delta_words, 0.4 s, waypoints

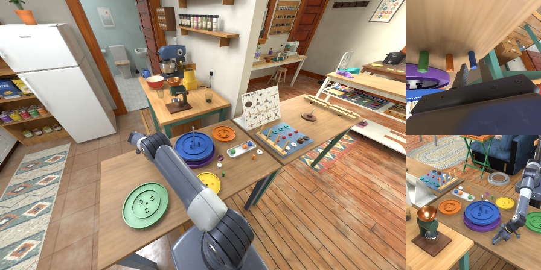R -327 705 687, 25 77 58, -93 1 38, 29. Base. Head -30 42. Camera 749, 0 67 74, 100 0 0

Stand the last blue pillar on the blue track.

R right 2 down 12 away 4 tipaway 0 B500500500
